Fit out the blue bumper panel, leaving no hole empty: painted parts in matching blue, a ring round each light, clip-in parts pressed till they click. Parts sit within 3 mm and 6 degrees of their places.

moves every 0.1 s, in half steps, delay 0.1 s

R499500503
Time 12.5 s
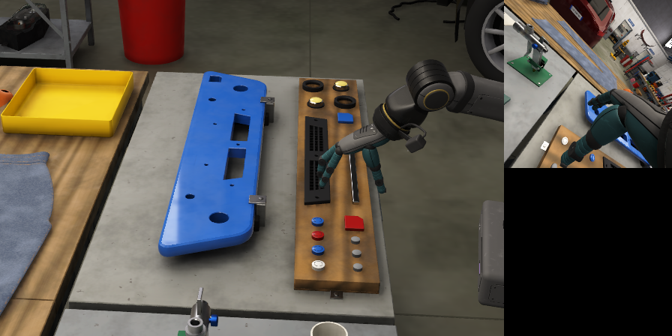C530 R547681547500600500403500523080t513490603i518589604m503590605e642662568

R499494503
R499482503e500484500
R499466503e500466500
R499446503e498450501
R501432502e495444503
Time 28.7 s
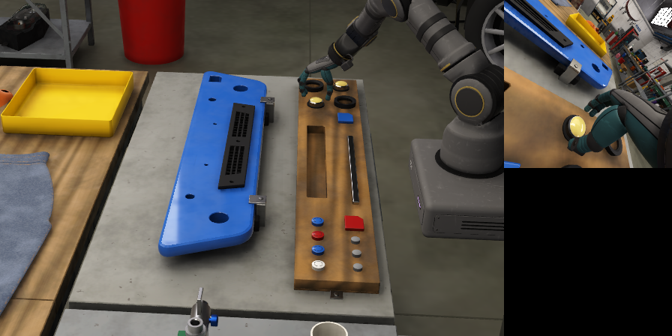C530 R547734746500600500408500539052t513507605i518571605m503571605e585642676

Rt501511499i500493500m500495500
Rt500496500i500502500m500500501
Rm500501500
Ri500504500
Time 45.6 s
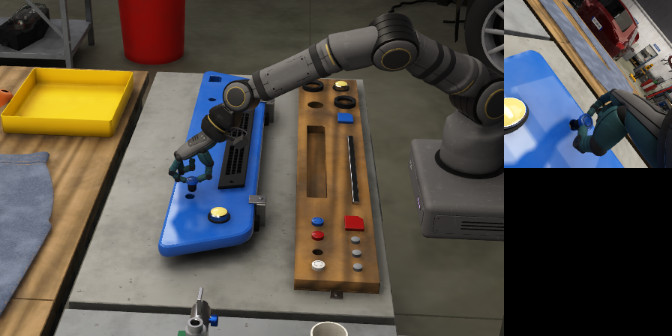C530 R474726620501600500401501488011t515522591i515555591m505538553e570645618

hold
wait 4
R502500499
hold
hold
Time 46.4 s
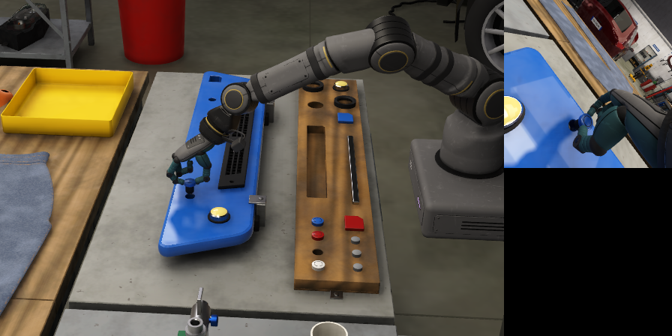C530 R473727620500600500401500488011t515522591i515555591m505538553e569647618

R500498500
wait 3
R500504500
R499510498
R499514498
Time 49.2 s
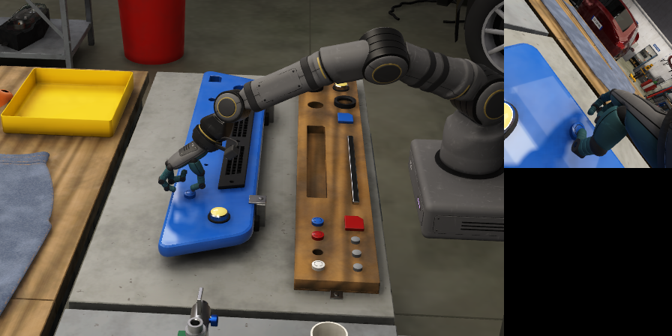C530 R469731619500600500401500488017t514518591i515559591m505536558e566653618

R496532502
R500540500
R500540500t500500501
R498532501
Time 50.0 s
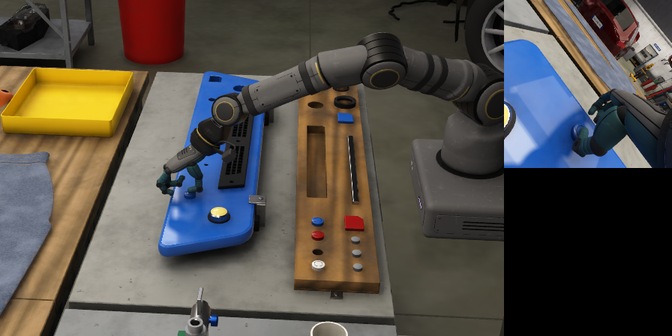C530 R468733619501600500401501488017t514519589i514560591m505537562e565655618

Rt500499500
Rt500500499
hold
hold
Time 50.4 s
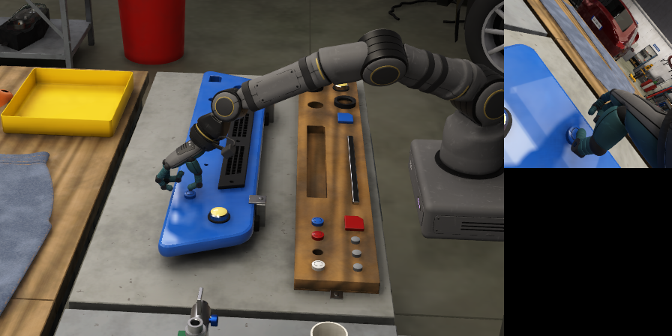C530 R468730619500600500401500488018t514518591i514560591m505537562e566653618

R511488494t499502499i500498500
R525480487t500506498i501495498m500500498
R550478471t500503499i500498499m500499500
R575484458500496500500t500499500i500501500m500500501
R600492445500488500500t500498501
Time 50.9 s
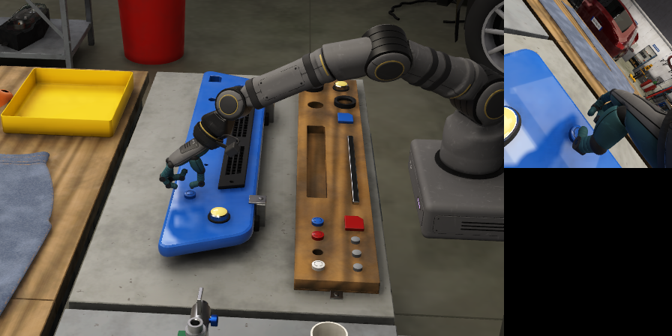C530 R471728617500600500401500488012t514522590i514557590m505537561e568649617

R616496436500480500500e566420497
R623500433500474500500e566422510
R627500428499472498500e563428521
R626500431501470497500
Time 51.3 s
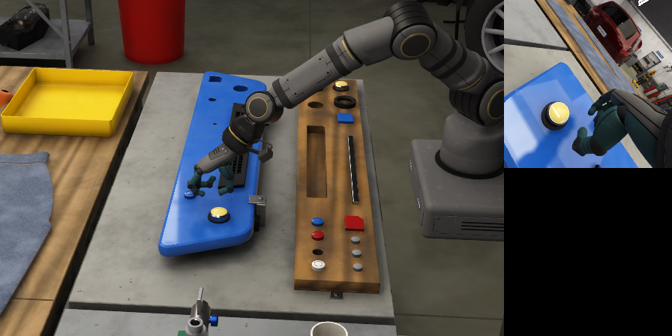C530 R488727607499600500402499480015t514520591i514559591m505537563e578637616

R628500430501470497500
R626500431499470498500
R625500429500470500500
R625498429500470500500
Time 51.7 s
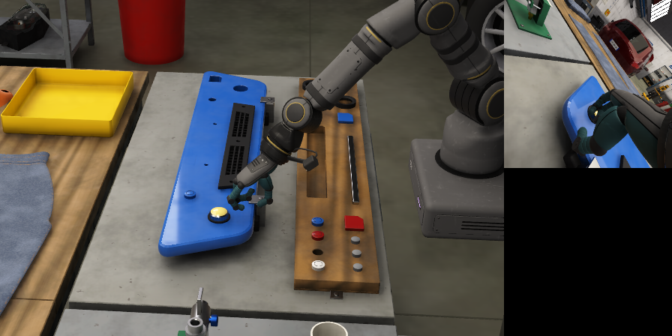C530 R508727596500600500406500465015t514520591i514559591m505537563e587627621

R625498429500468500500
R626500431499468498500
R626500431499468498500
R625504429499470498500
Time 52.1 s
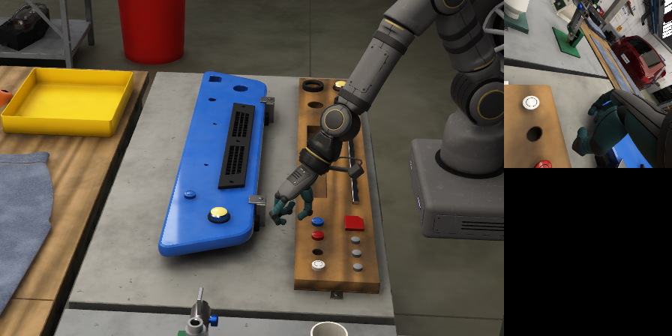C530 R527727585499600500414500450015t514520591i514559591m505537563e593622630

R624508430499470498500
R611522436499476498500
R594532448499482498500
R564540464
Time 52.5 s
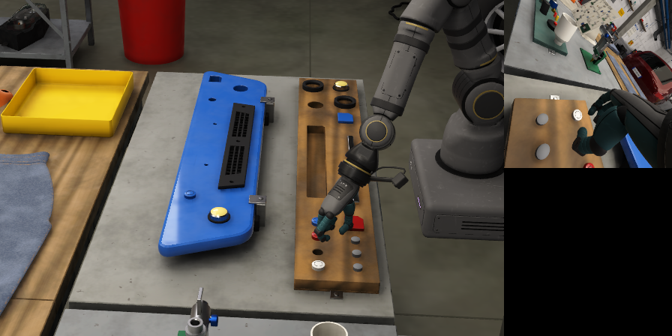C530 R547728574500600500423500437015t514520591i514559591m505537563e596620631

R538540478e454524499
R518528491
R505516497
hold
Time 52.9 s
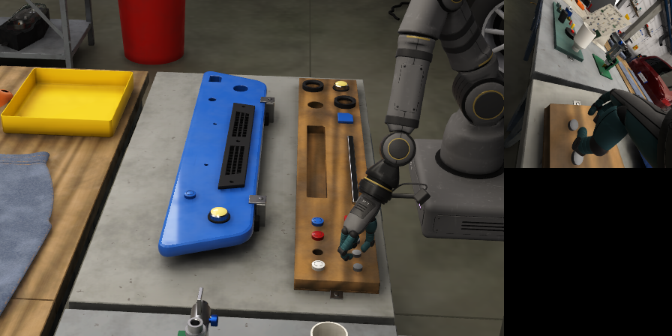C530 R555734569500600500425500433015t514520591i514559591m505537563e590623631

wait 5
R499500503
hold
hold
hold
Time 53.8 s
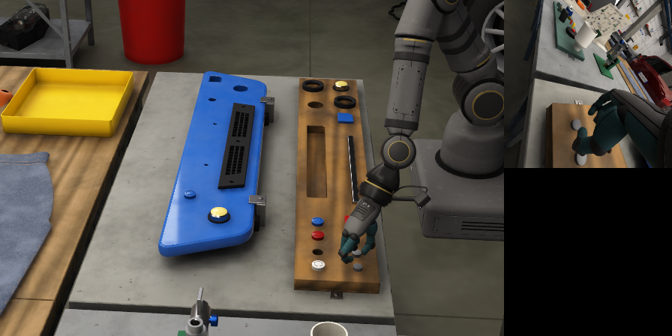C530 R556735569500600500425500433015t514520591i514559591m505537563e589624631

R500506500
R502514499
R502526499501500502500
R502534499
R500530500
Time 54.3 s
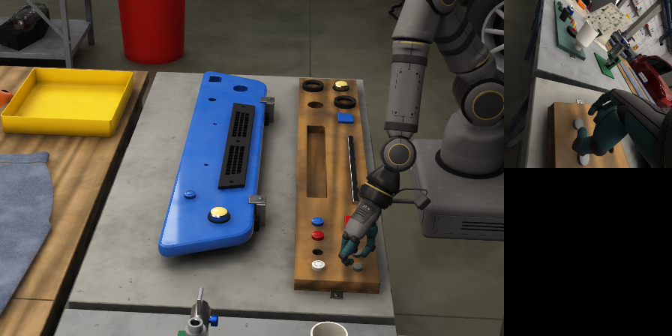C530 R556737569500600500425500433015t514520591i514559591m505537563e587625631

R500522500
hold
hold
hold
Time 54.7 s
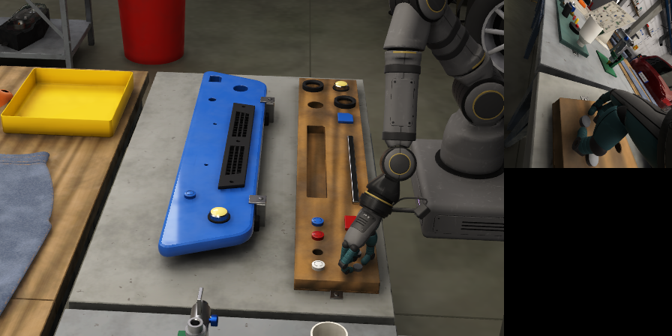C530 R556741568499600500425500433015t514520591i514559591m505537563e582629630

hold
Rt500505500i500496501
hold
Ri501495501
Ri501495500
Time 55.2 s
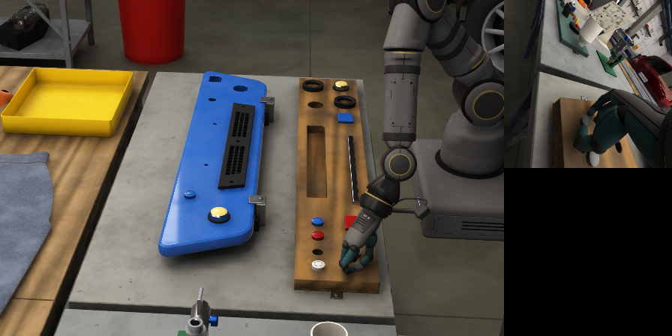C530 R556741568499600500425500433010t514524591i514556592m505537563e582629630

Ri501495500
Rt500502500i500495500
Rt500499499i500498499m500500499
Rt500502498i500497498m500500497
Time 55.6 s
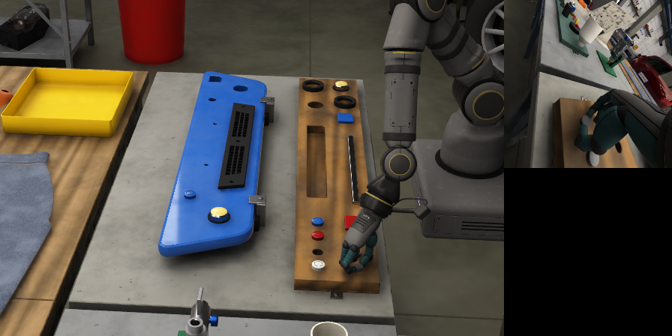C530 R556741568499600500425500433007t514524591i515552592m505537563e582629630

R499496503t501502498
R499486503t501503499i500498499m500500497
R499464503m500500497
R499440503
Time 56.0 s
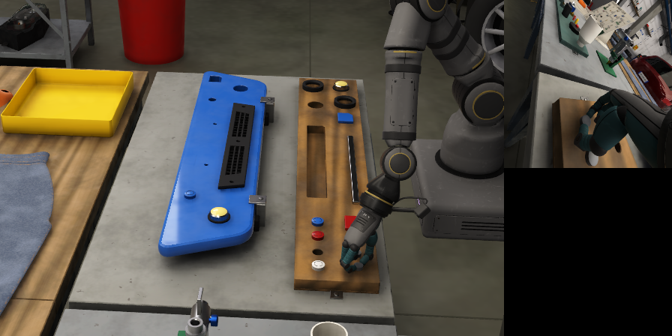C530 R556740568500600500425500433007t515525590i515552591m505537559e583628630

R489420513
R469406532
R445414559
R421438581
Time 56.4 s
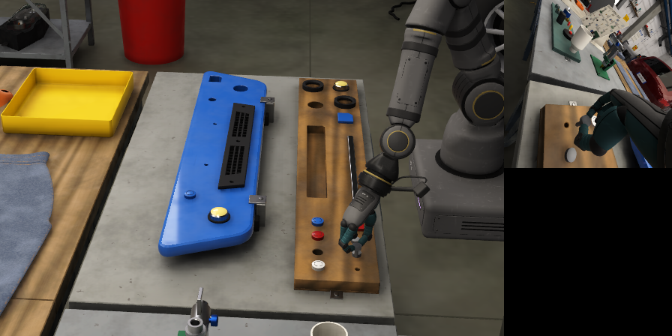C530 R554729571499600500425500433007t515525590i515552591m505537557e595621631

R407466597
R398486606
R397494609
R395498610
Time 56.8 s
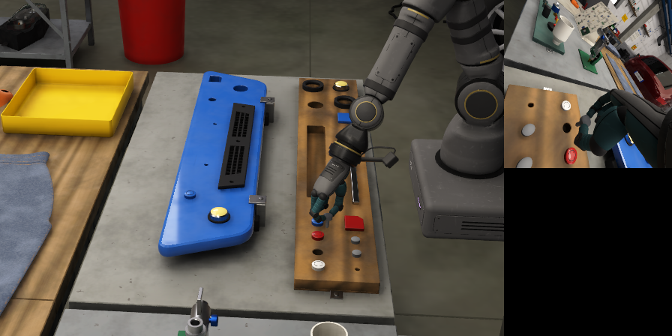C530 R541723583500600500425500433007t515525590i515552591m505537557e600619637

R397500609i501497499
R395500610t500502499m500500499
R395500610t500503499i501496499
R395500610m500500498
